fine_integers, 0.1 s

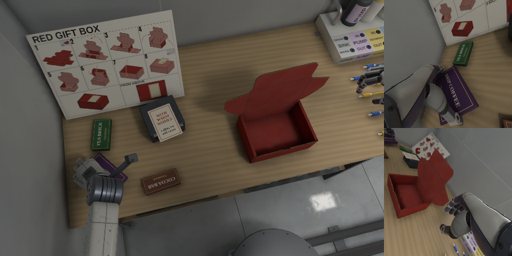R 504 -222 227, 15 12 -98, 78 60 19, 36, tips 15 21 124, 21 72 125, 3 73 125, -12 73 122, -27 75 109. L 498 561 47, 0 1 -100, -80 -59 -1, 96, tips 16 21 118, 21 -114 120, 4 -113 121, -13 -113 119, -28 -105 102. Base. Camera 251 338 921, 36 -9 -93, -23 -97 0
50430,-22176,22741,13410,27402,2645,3585,1483,2141,12434,2083,7187,12530,348,7264,12546,-1232,7341,12190,-2702,7537,10918,49751,56064,4683,-27971,14132,-3,9600,1619,2074,11847,2118,-11411,11996,372,-11321,12143,-1251,-11265,11865,-2821,-10517,10168,0,0,0

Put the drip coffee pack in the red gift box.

50379,-22237,22758,13408,27397,2655,3570,1502,2165,12472,2131,7208,12541,344,7273,12551,-1234,7329,12190,-2708,7518,10919,49735,54901,10475,-27858,14532,-39,9600,1357,1054,12106,2102,-10216,12420,374,-10836,12243,-1188,-10761,12022,-2813,-10606,10119,-1,-1,2
